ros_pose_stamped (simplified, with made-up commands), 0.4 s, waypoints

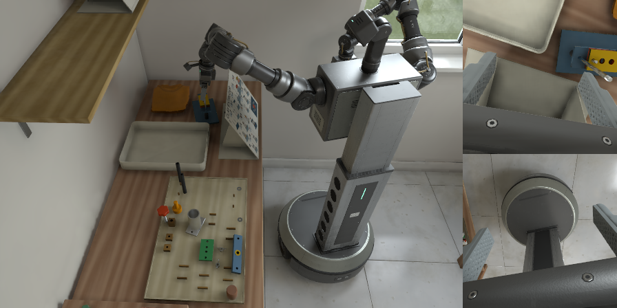R 377 -87 994, 0 0 -100, 0 -100 0, 110. L 333 622 1075, 4 20 -98, 99 -15 1, 91. Base. Camera -987 758 2063, 67 -13 -73, -22 -98 -2
right_pose: {position: {x: 0.3772, y: -0.0867, z: 0.9945}, orientation: {x: -1.000, y: 0.000, z: 0.001, w: 0.000}}
right_gripper: {position: 0.1100}
left_pose: {position: {x: 0.3328, y: 0.6216, z: 1.0747}, orientation: {x: -0.753, y: -0.650, z: -0.080, w: 0.065}}
left_gripper: {position: 0.0915}
base: {forward: 0.0000, left: 0.0000, turn_left: 0.000}

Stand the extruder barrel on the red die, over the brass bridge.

right_pose: {position: {x: 0.3770, y: -0.0865, z: 0.9944}, orientation: {x: -1.000, y: 0.000, z: 0.000, w: 0.000}}
left_pose: {position: {x: 0.1856, y: 0.6573, z: 1.0516}, orientation: {x: -0.794, y: -0.604, z: -0.059, w: 0.046}}
base: {forward: -0.0001, left: 0.0000, turn_left: 0.000}
